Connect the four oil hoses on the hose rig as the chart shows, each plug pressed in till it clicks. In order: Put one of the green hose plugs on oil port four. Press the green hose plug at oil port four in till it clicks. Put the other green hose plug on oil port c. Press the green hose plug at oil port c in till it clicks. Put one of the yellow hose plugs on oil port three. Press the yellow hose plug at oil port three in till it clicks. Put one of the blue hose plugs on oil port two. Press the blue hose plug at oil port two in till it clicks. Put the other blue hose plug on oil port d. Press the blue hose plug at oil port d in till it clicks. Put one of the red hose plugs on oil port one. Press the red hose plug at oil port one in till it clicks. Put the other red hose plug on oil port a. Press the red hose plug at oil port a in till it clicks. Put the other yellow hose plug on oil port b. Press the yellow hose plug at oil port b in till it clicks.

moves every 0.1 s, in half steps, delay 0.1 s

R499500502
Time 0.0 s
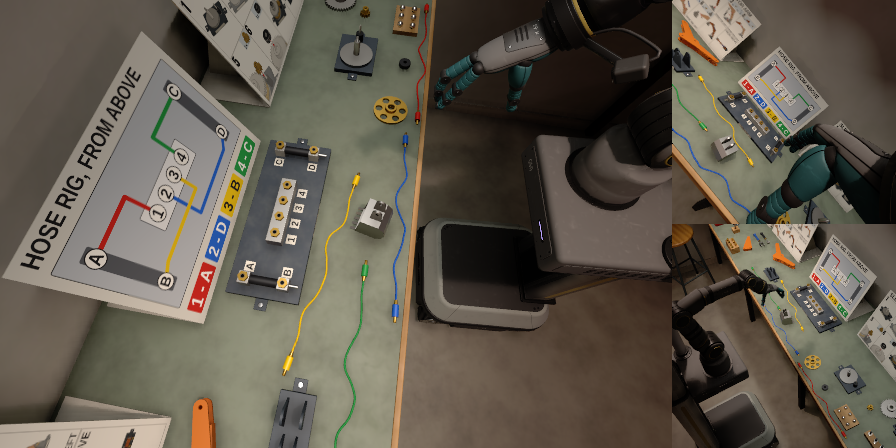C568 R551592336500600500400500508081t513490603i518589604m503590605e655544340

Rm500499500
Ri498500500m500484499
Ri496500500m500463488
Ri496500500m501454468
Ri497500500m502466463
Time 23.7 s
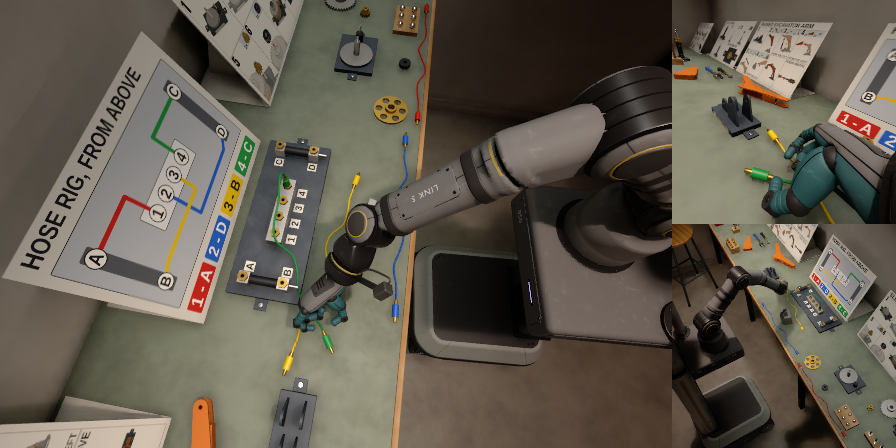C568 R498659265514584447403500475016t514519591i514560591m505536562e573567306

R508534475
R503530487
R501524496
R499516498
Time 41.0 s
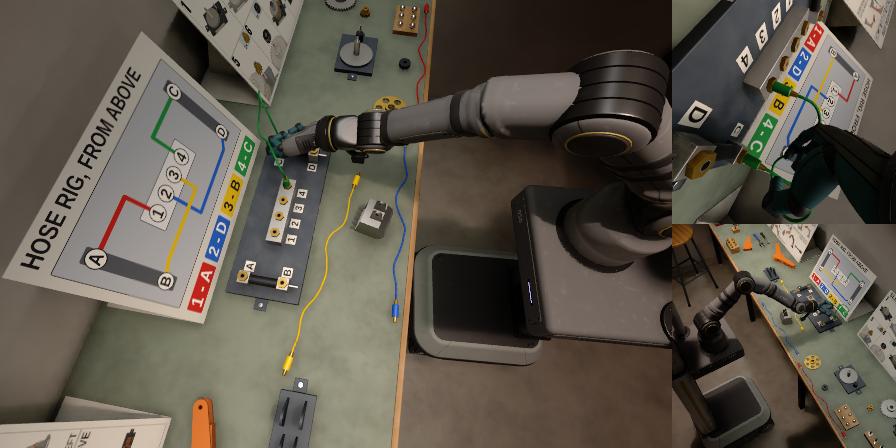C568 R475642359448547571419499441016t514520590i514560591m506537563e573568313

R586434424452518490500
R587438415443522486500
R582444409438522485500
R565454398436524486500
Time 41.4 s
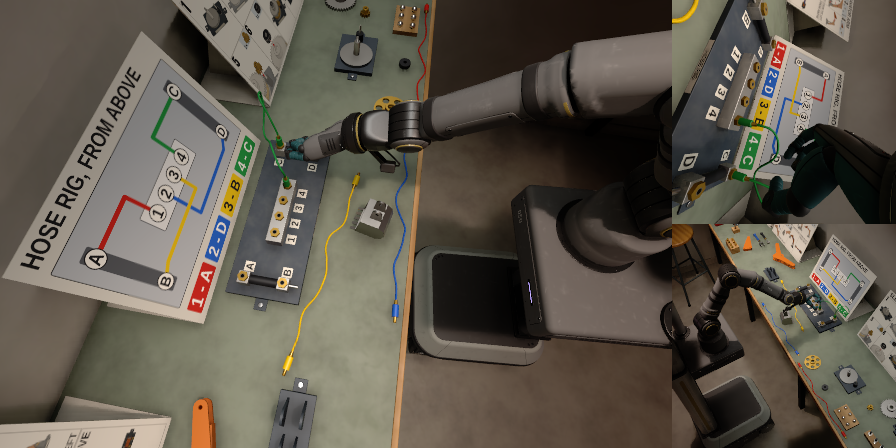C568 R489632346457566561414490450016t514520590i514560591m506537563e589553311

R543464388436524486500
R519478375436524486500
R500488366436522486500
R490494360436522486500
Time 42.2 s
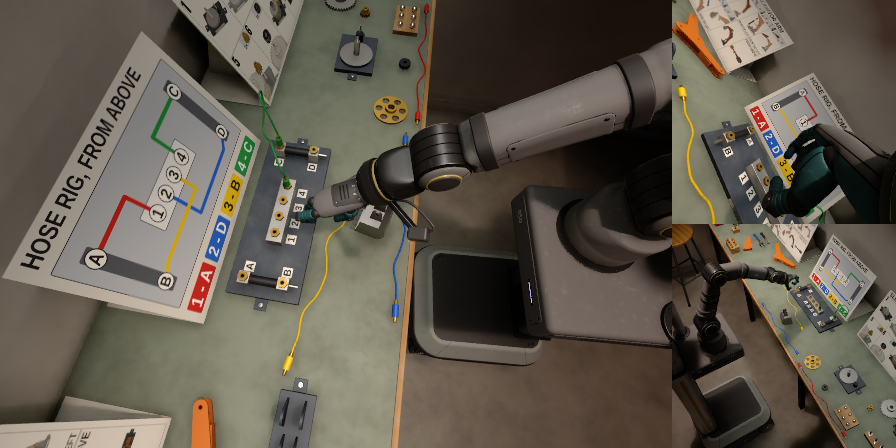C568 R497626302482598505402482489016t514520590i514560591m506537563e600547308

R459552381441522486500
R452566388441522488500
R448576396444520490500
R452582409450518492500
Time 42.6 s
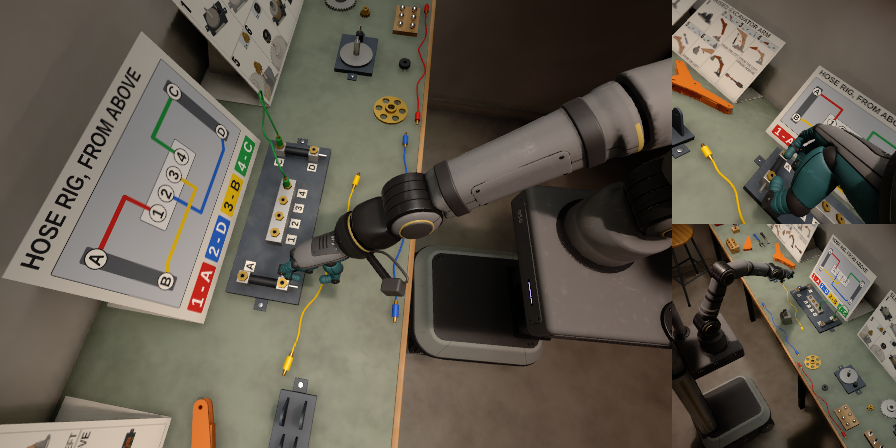C568 R491634279489595472401490507016t514520590i514560591m506537563e589553307

R458584426459514492500
R472578449472510495500
R482570472483508498500
R491552488492504500500
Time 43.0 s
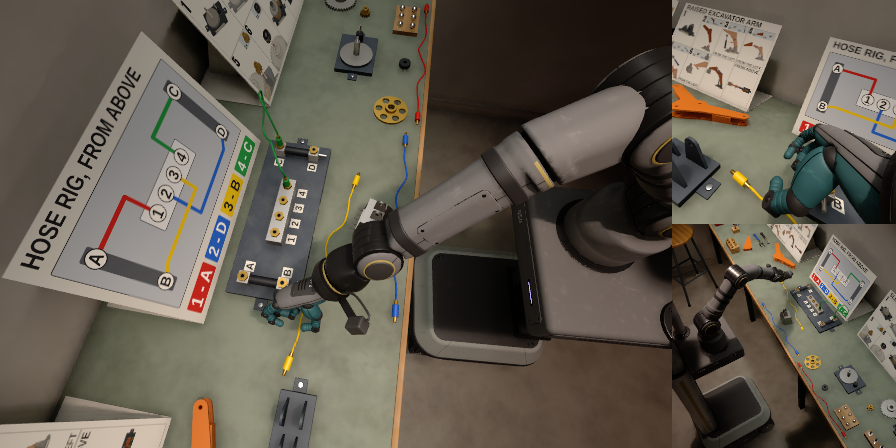C568 R484647264491586450402500517016t514520590i514560591m506537563e576564307

R497538497
hold
R501508502
hold
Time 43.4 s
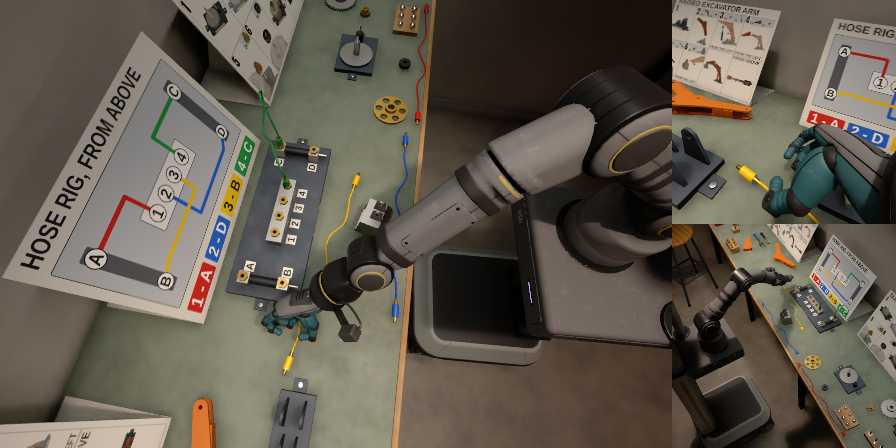C568 R483655262490584447402501519016t514520590i514560591m506537563e572570309

hold
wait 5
R498504494
R498508484
R496518468
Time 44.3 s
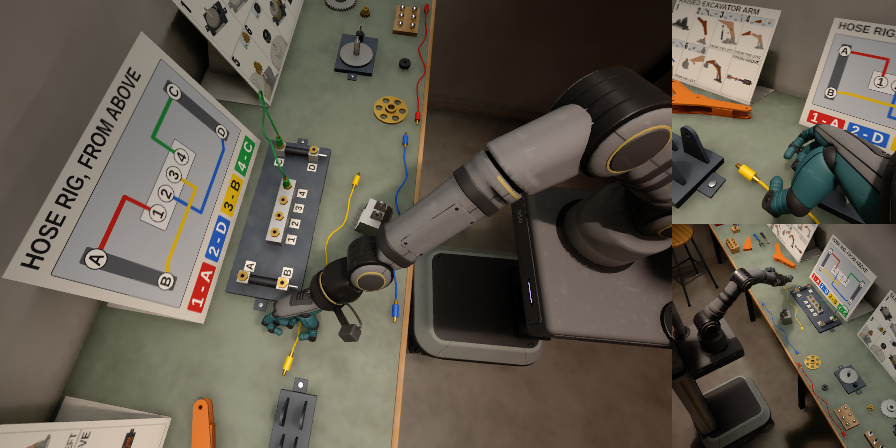C568 R483655262490584447402500519016t514520590i514560591m506537563e571570309

R495524456
R492532454
R494532460
R495532474
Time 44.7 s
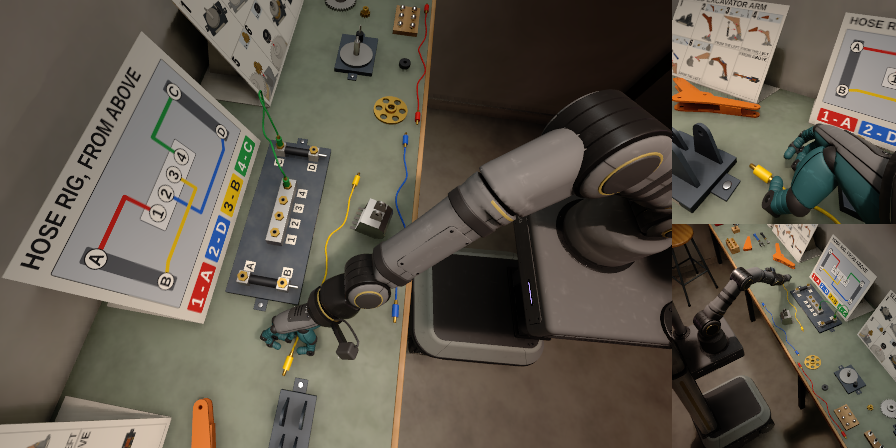C568 R482659255490584447402500519016t514520590i514560591m506537563e570573303

R498530486
R499524496
R499516498
hold
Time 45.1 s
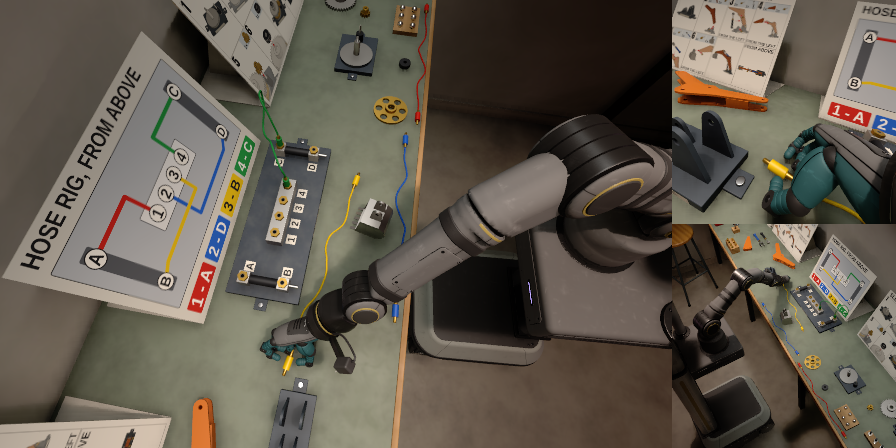C568 R482665252490584447402501519016t514520590i514560591m506537563e568577300

hold
hold
Rt500502500i500497500
R501500502t500505500i500495500
Ri500495500
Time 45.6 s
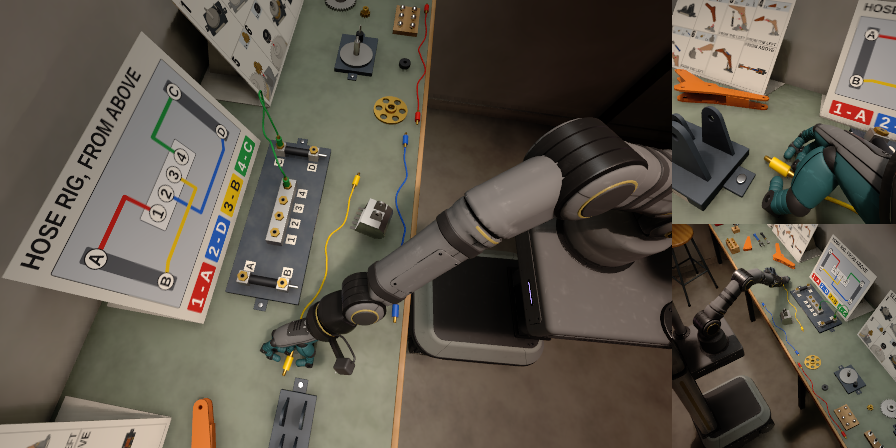C568 R482666251490584447402500519016t514520590i514559591m506537563e567578300

Ri501495500
Rt501502500i501495500
Ri501495500
Rt500502500i500495500
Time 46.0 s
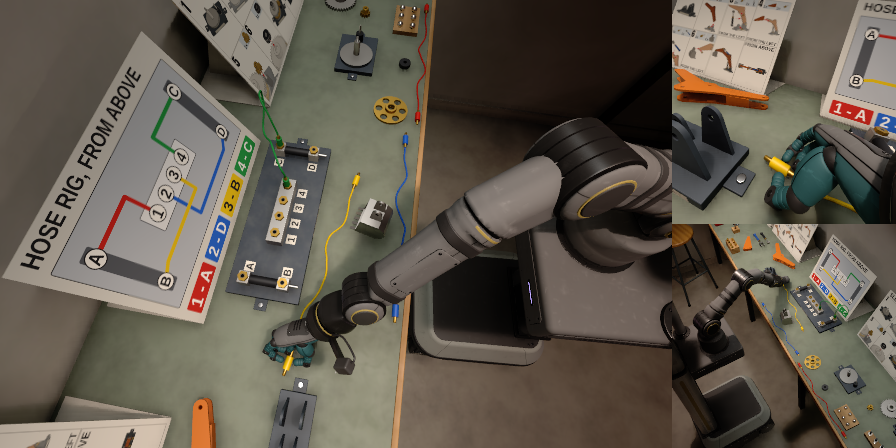C568 R482666251490584447402500519007t514525590i515553592m506537563e567578300

Rt500503500i500495500
Rt500501500i500499500
Rt500502499i501497498m500500499
Rt501507496i502493495m500500497
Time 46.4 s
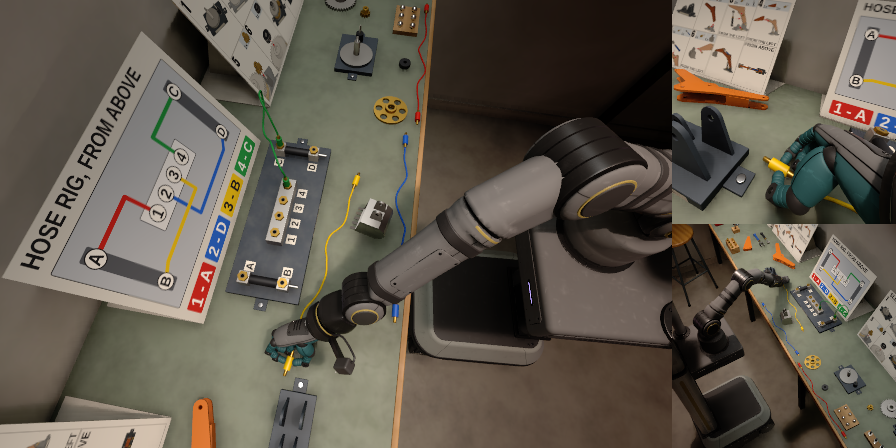C568 R482666251490584447402500519004t515526591i515549592m506537563e567578300

Rt501511494i502490493
Rt501510495i501491494m500500497
Rt501510496i501489495m500500497
Ri502489495
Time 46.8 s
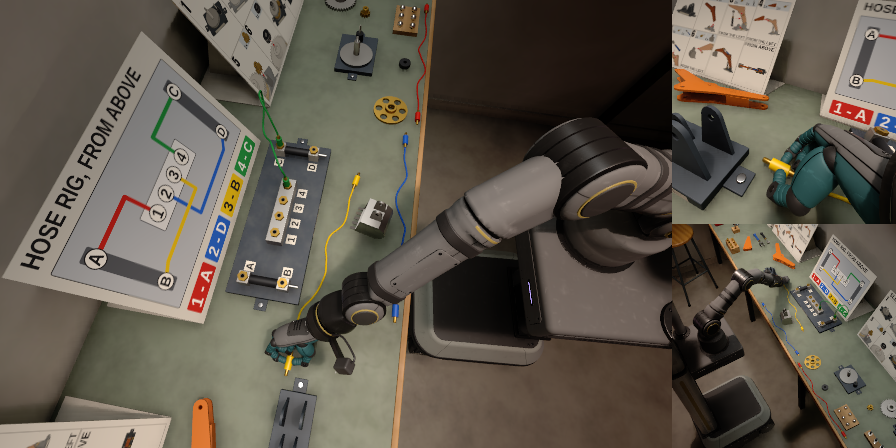C568 R482666251490584447402500519002t514528589i515548591m506537559e567578300

Rm500500497
Ri497490493
hold
Rt503511495m500500498
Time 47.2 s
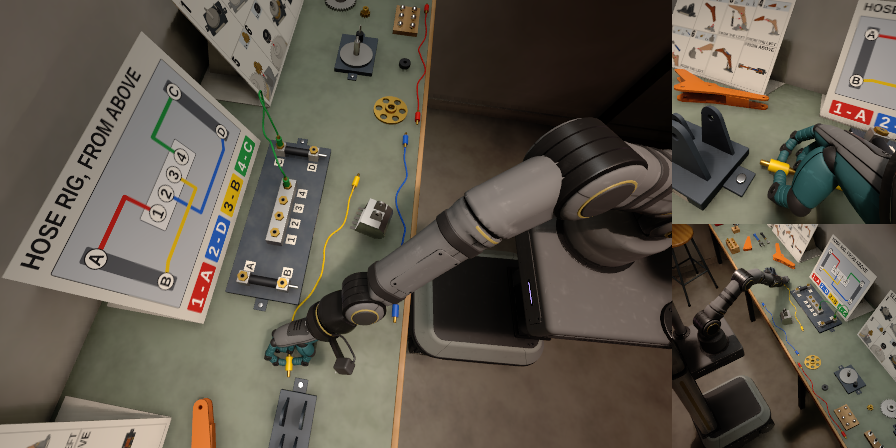C568 R482666251490584447402500519002t513527590i520547592m506537556e567578300

hold
R500498500
R500490500t505511494i497490493m500501498
R501480502
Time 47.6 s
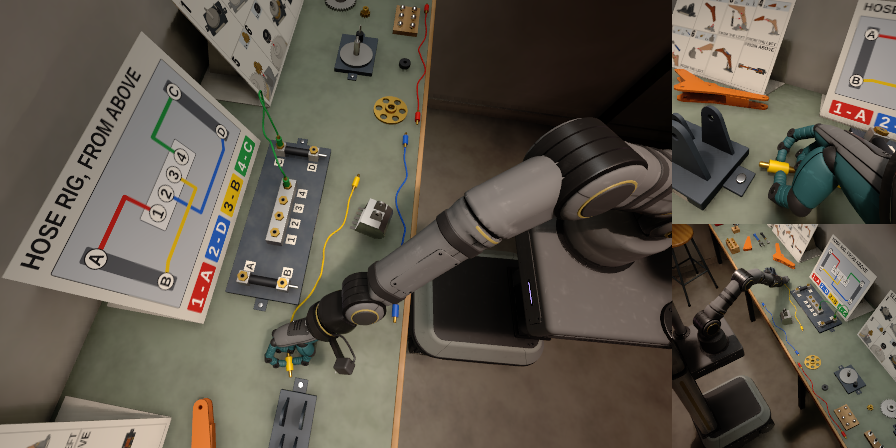C568 R482666251490584447402500519002t513527590i521546591m506537554e567578300

R503466503502500501500
R504452507506498500500t503511495i502491495
R510436516515496502500
R518428528527494501500
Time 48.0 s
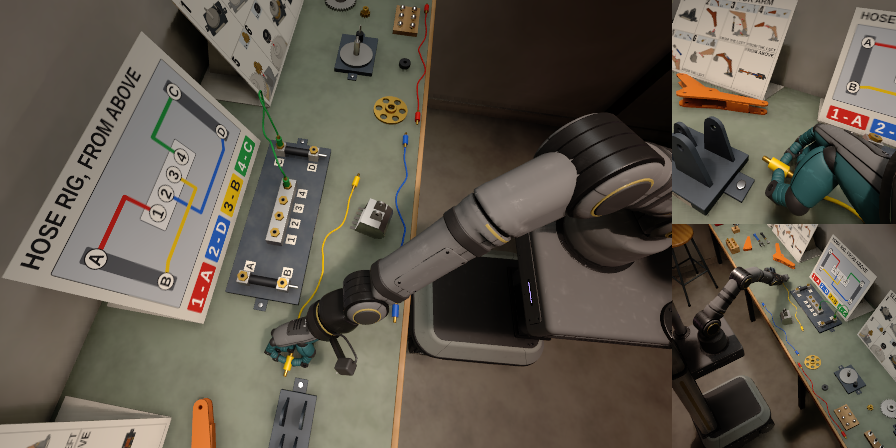C568 R482661252490585448402500519003t516527590i515547591m506538553e569575299

R529420542540490502500
R536420553552488501500
R539420564559488503500
R539424570563488504500
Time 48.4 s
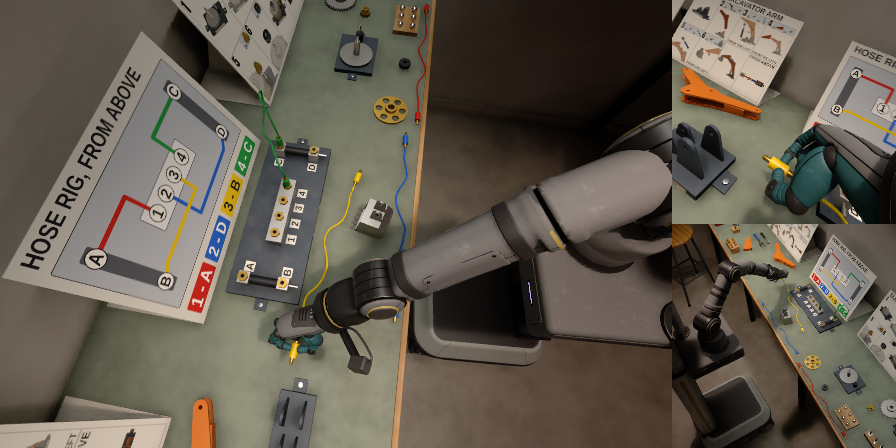C568 R486649258491593466401495513002t517528590i515547592m506538553e579564291

R530432577565488504500
R522446585567486503500i502490493
R510462593567486503500
R501474601567486503500
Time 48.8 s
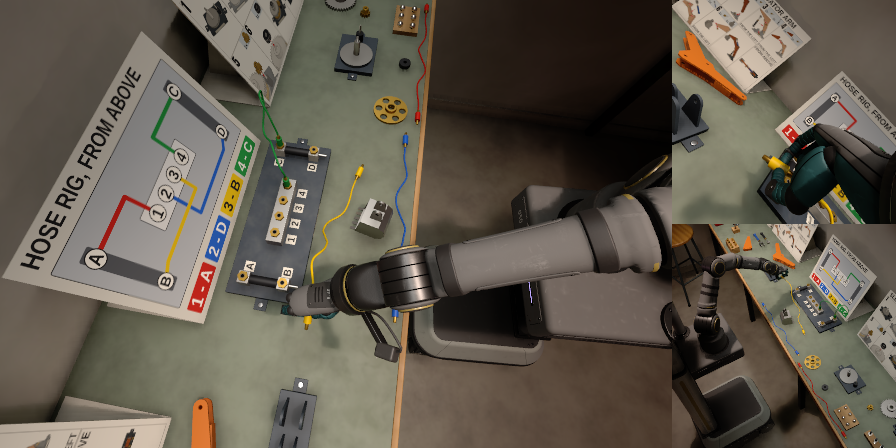C568 R492638272489599501401489502002t517528590i516547592m506538553e592557282

R492484605567486503500
R487492609569486503500t501510495i499488492
R483496608567486503500
R476500605567486505500
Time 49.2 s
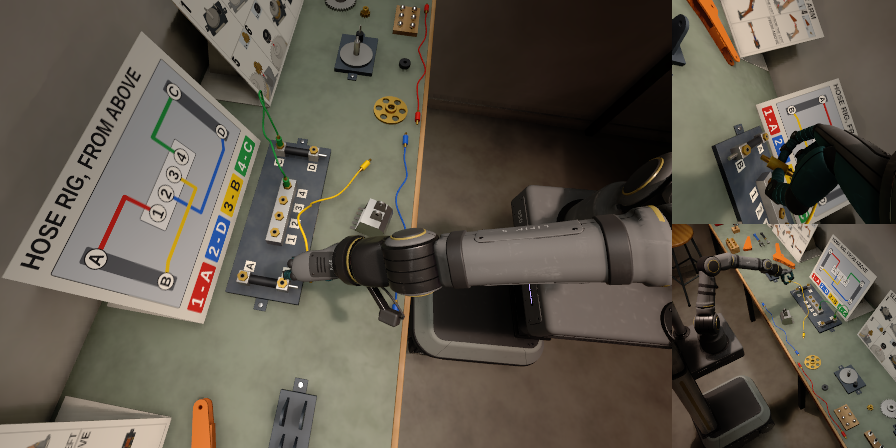C568 R491634291485591538401488489002t516528590i518548592m506538553e594559276

R469504603567486505500i502490493
R460510601566486506500
R453514599563486504500
R452522595559488503500
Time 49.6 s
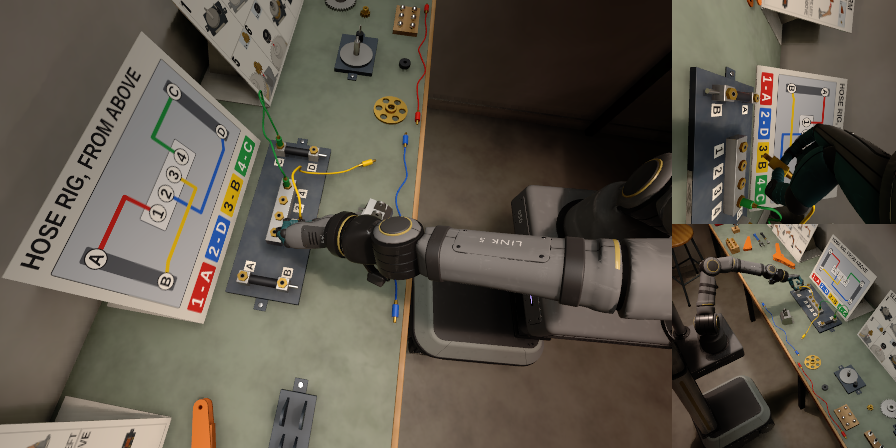C568 R485634309478569569403492476002t517528590i515547591m506538553e590570267

R456532584550490503500
R463542572540492504500
R473548555528494503500
R483548539
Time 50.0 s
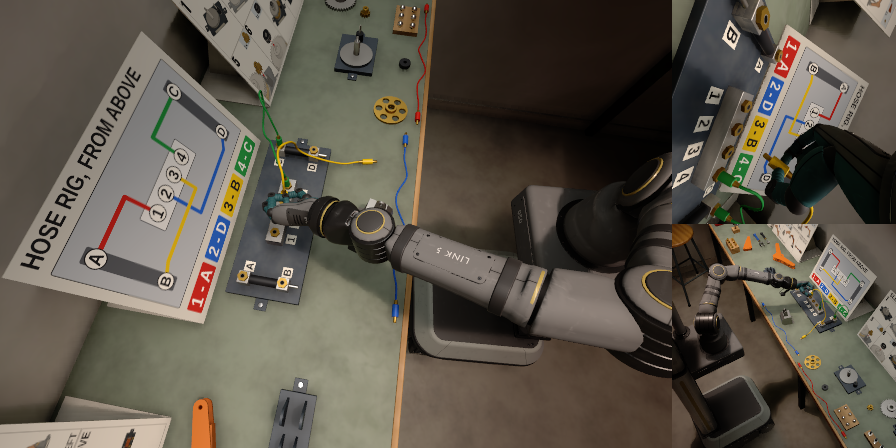C568 R477638325471544585405499469002t517528590i515547591m506538553e582590262

R492540527506498500500
R496530516
hold
hold
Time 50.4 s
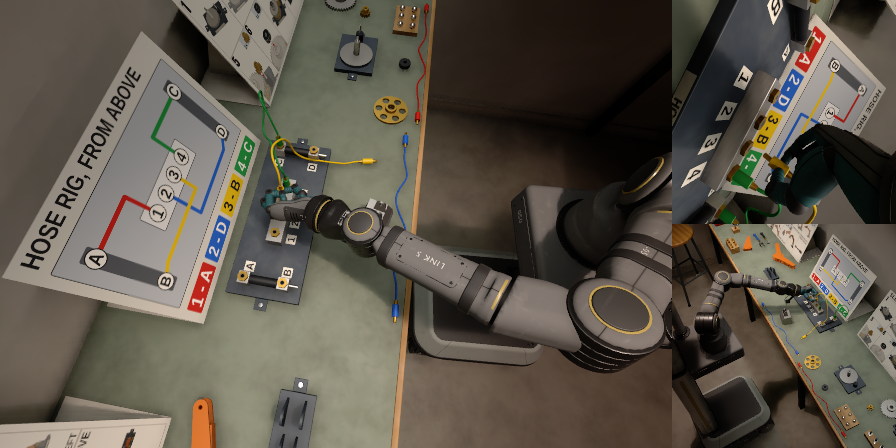C568 R475645330470538587406500467002t517528590i515547591m506538553e579601262

hold
R501502502503500497500t499510496
R499504502505500495500
R499510502508500490500
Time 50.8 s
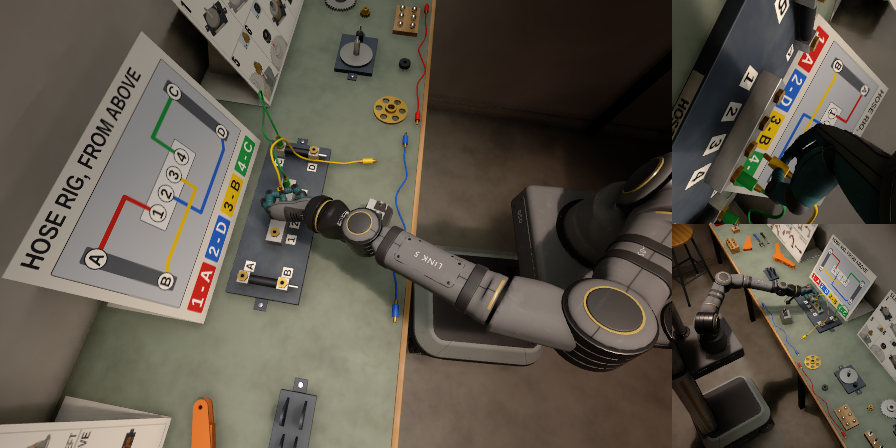C568 R475645330470538588406501467002t517528590i515547591m506538553e579602262

R499512502510500489500
R499512502508500490500
R499510502
hold
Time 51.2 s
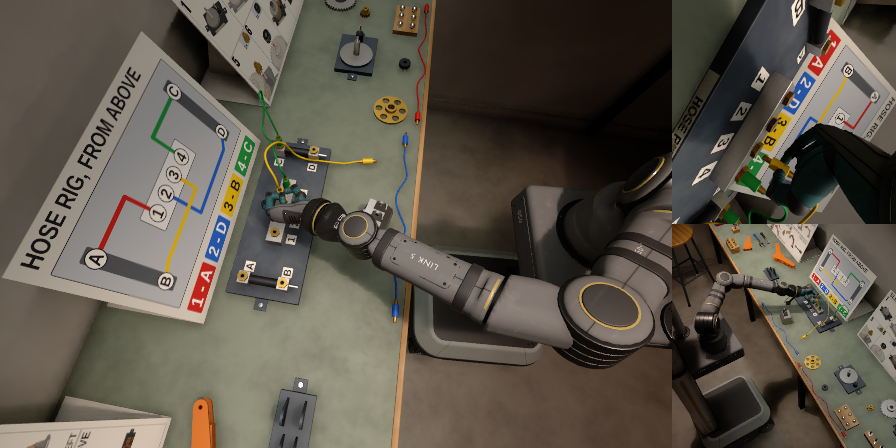C568 R474647330472535589406508467002t515528590i516547591m506538553e578602263

hold
hold
R500500500499500502500
R500500500497500505500
R500500500498500507500
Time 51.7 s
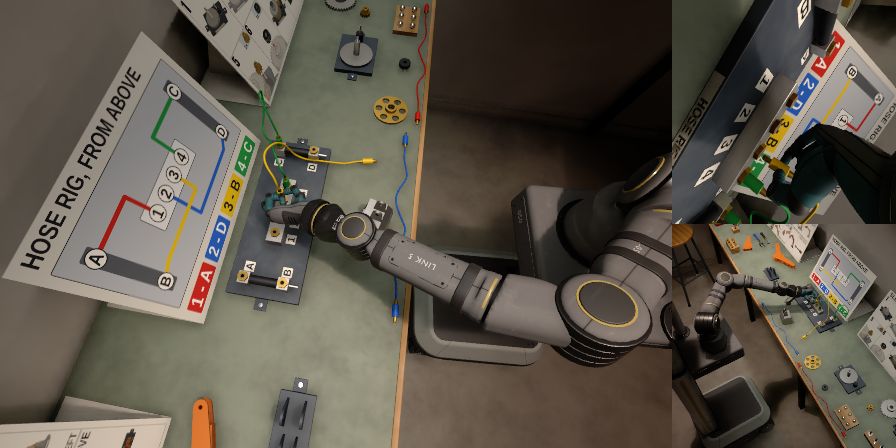C568 R474648330472535590406509467002t515528590i516547591m506538553e577602264

R500500500498500507500
hold
hold
hold
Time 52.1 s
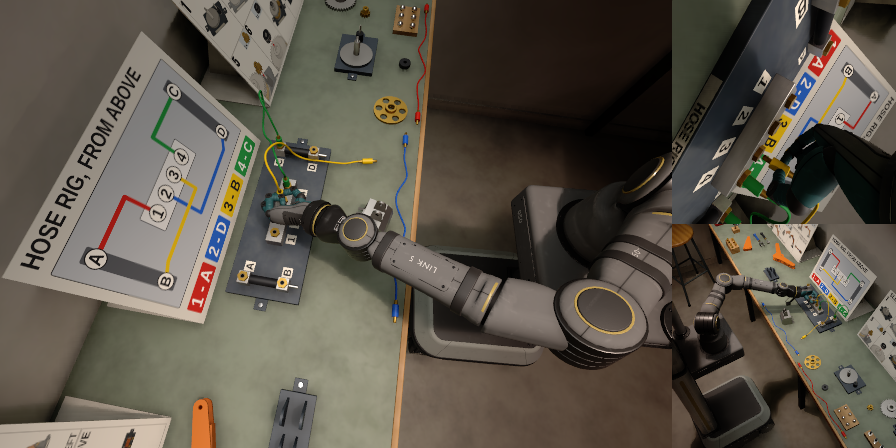C568 R474648330471535589406505467002t515528590i516547591m506538553e578605263

R501500502
R501502502
hold
R501504502
R500504500498500501500
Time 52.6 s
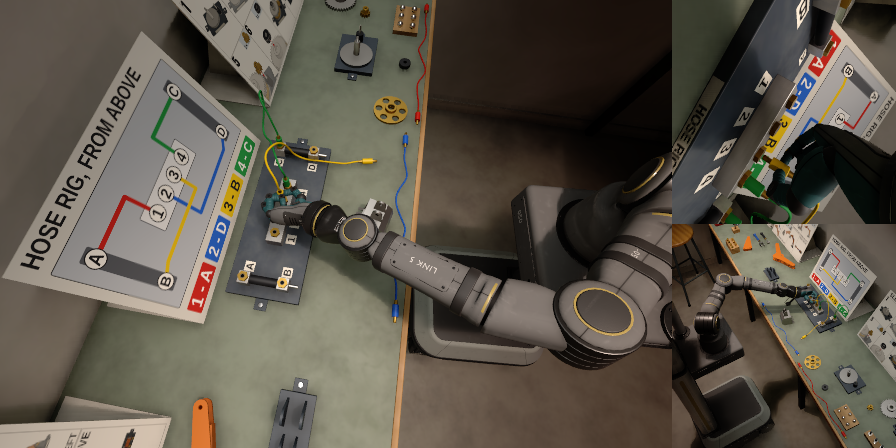C568 R474649330471535589406505467002t515528590i516547591m506538553e578605263

R500506500
R501506502
R501506502
hold
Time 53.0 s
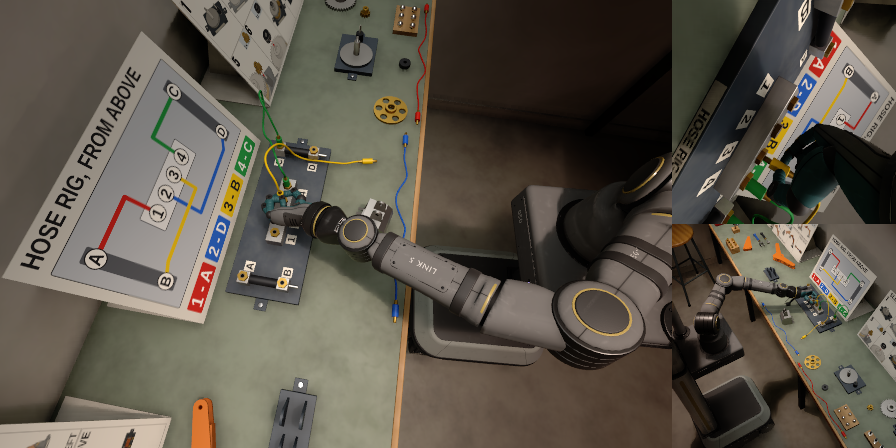C568 R474649330471535589406504467002t514528590i515547591m506538553e578606263

hold
hold
R501506504
R502508506
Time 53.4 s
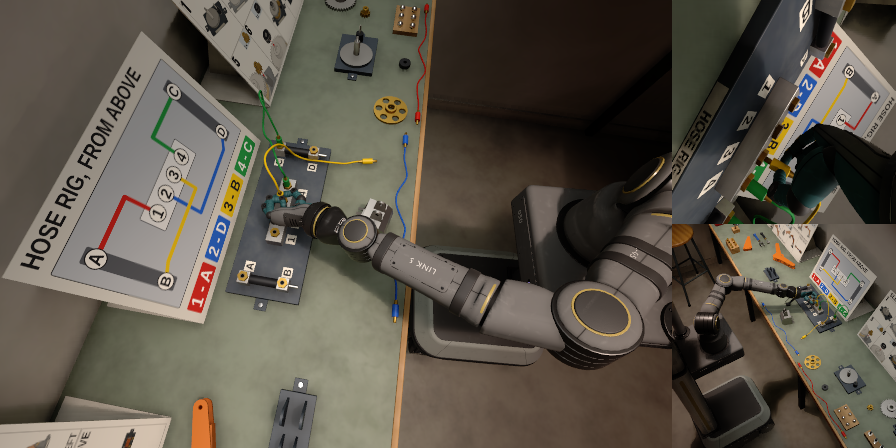C568 R474650330471535589406504467002t514528590i515547591m506538553e578606263

R502510506
R501512504
R501514504
R501512504
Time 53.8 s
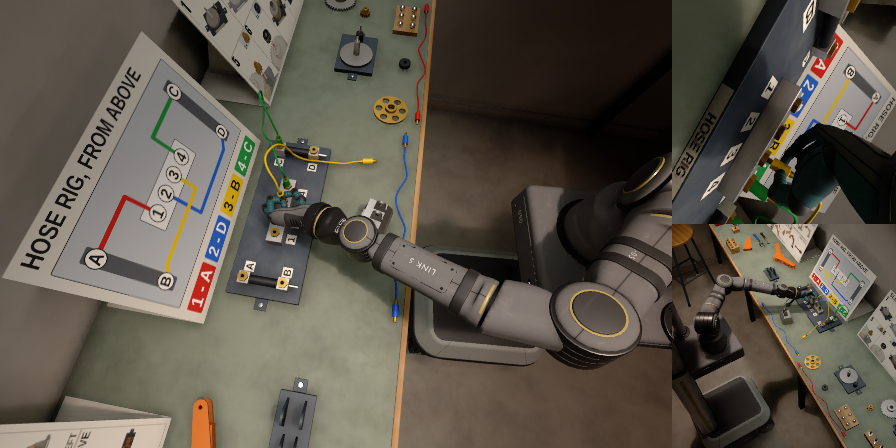C568 R474651330471536589406504467002t514528590i515548591m506538553e578607263

hold
R501510504
hold
hold
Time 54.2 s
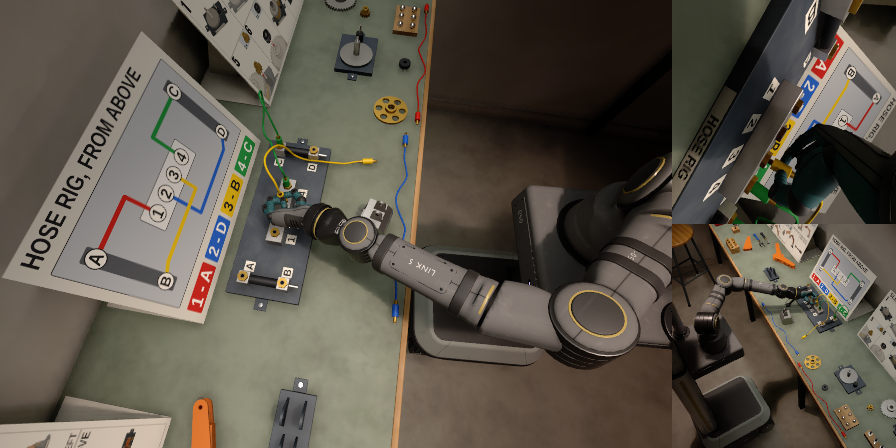C568 R474651330471535589406504467002t513528590i515548591m506538553e578607263

Rt504509496
Rt504507497i502491495
R502506506t501502499i500497498
R502504506t500499500i500501500
R502500506t500499500
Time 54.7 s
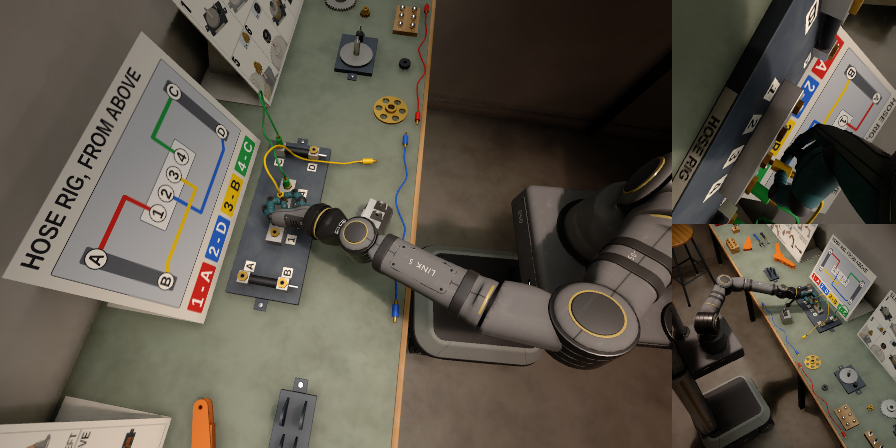C568 R474651330471536589406504467003t513528589i515548591m506538553e578607263

Rt500498500i500502500
R501496502t500497500i500502500
Rt499495501i499504500
R501490502501500502500t499498500
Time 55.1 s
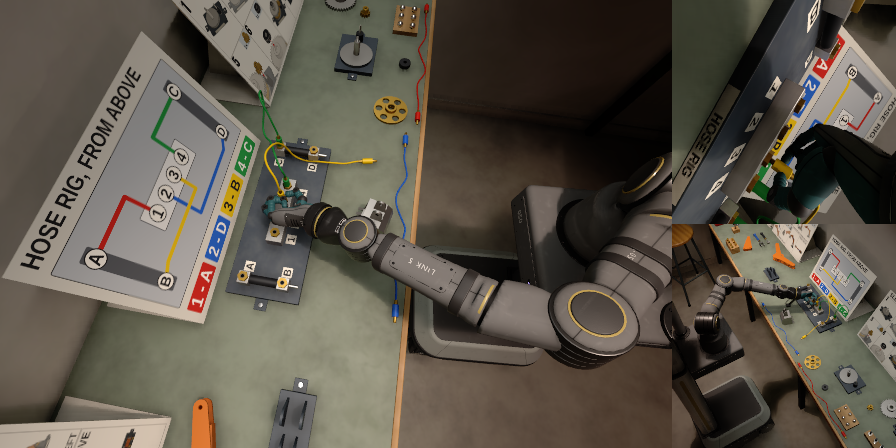C568 R474651330471536589406504467007t513525590i515551591m506538553e578607263

R499482502499500504500t501500500i499504500m500499504
R499476502498500507500m500500505
R498474501m500500505
R500482500499500504500t501500501m500500505
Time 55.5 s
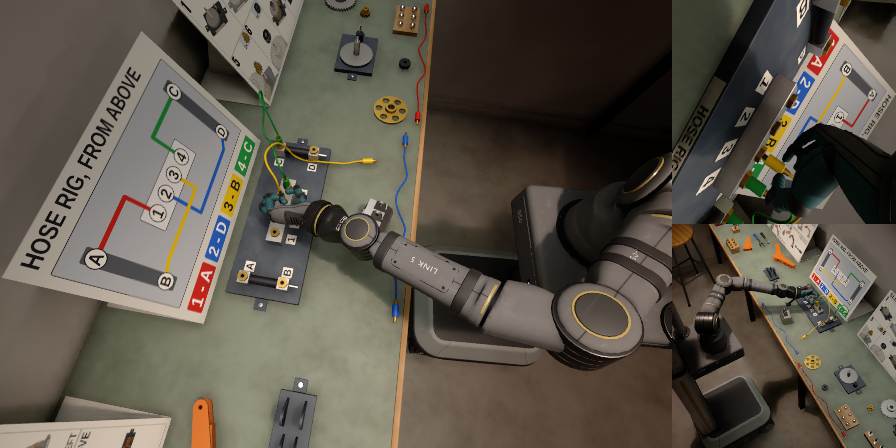C568 R474648330470535589406502467010t513524590i514555591m506537557e578607262

Rm500499504
Rm500499503
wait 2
R500500506t501505500i501495500m500500501
R501500510
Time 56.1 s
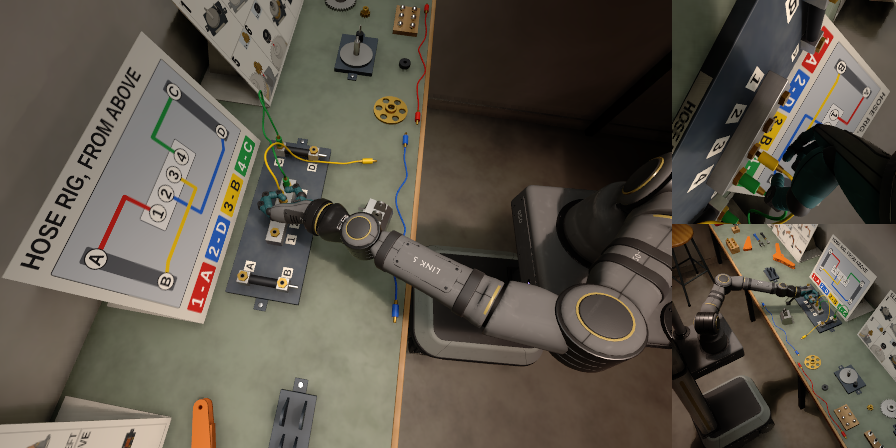C568 R474647330469535589405500467010t514523591i514556592m506536562e579606262

Ri500495500
Ri500495500
Rt500501500i501495500
Rt500501500i501495500
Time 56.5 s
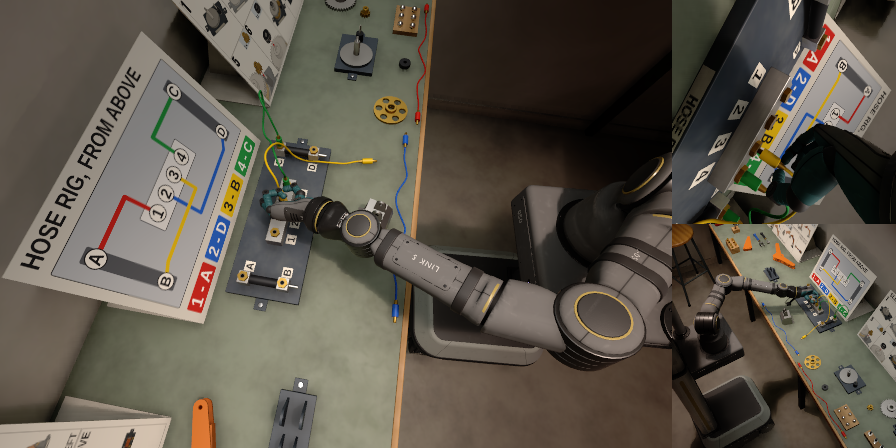C568 R474647331469535589405500467002t515528591i515550592m506536562e579606262

Rt500503500i501495500
Rt500504500i499500500
Rt500501499i500499499
Rt500504497i501495497m500500498
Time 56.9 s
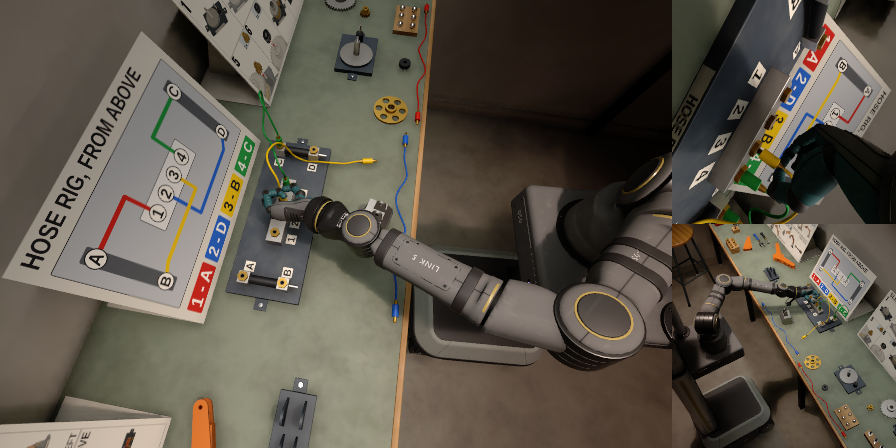C568 R474647331469535589405500467000t515530591i516546593m506536562e579606262

Rt501506496i502492496m500500497
hold
Rm500500497
Rm500500497
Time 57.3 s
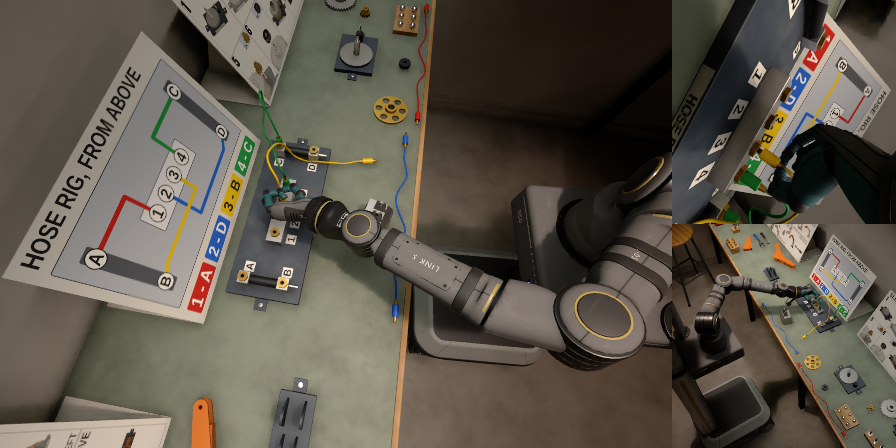C568 R474647331469535589405500467000t515531590i517545592m506536560e579606262

R500500500
R499500498m500500497
R499504498
R500506500
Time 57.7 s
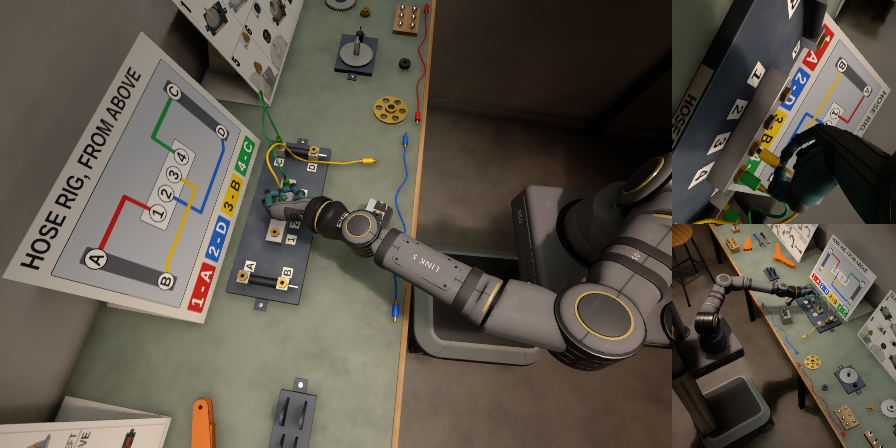C568 R474646331469535589405500467000t515531590i517545592m506536556e579606262

R501510502m500500498
R501514502
R499516502
R499516502m500501499
